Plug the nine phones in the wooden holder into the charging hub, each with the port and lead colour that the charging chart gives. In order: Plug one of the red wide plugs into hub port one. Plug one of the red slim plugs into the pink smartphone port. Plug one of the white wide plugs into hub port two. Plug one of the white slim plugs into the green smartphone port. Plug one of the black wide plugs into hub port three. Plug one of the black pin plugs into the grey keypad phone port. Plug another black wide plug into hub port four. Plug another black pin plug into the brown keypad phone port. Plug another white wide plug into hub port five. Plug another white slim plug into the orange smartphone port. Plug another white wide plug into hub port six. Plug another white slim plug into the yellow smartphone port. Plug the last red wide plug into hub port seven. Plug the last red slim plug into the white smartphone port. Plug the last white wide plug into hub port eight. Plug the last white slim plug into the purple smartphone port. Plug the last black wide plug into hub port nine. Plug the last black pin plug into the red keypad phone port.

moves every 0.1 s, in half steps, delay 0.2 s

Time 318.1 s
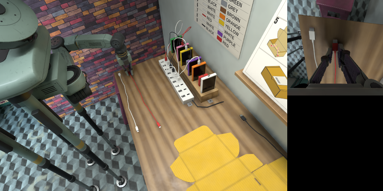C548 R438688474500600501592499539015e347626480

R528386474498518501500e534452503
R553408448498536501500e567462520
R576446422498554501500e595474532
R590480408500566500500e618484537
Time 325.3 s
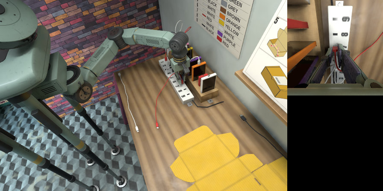C548 R518680430500600501405501470014e440628474

R500518500
hold
hold
R500504500
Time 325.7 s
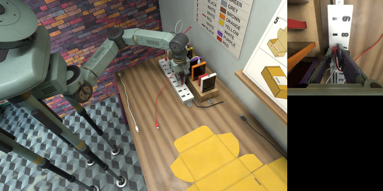C548 R518682430500600501405501470014e440628474

R500498500
hold
hold
R500498500500500500513
hold
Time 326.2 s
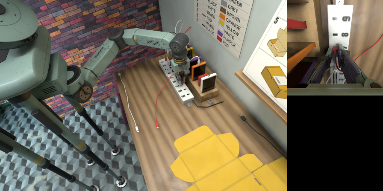C548 R518682430500600501405500470014e440628474

R500498500
hold
hold
hold
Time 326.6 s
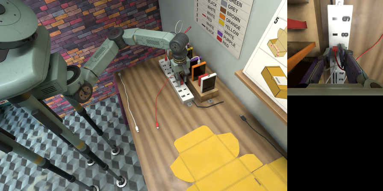C548 R518681430500600501405500470028e440628474

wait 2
R509490477
R516474455
R517444446
R515414456499500498500
